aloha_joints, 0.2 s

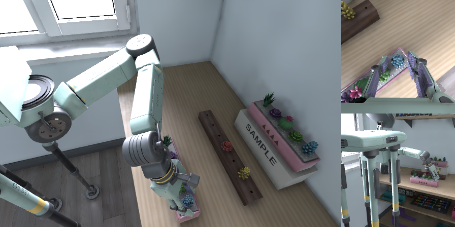R joints -26 104 82 134 103 77 -75, 567 -307 854, 39 -31 -87, -62 -78 0, 49. Torso joints 574. Base. Camera 447 -439 1423, 24 61 -75, 95 -32 4
[-0.455, 1.809, 1.428, 2.344, 1.805, 1.341, -1.301, 0.41, 0.574, 0.000, 0.000, 0.000]

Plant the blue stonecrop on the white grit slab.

[-0.463, 1.843, 1.345, 2.317, 1.716, 1.370, -1.266, 0.41, 0.574, 0.000, 0.000, 0.000]
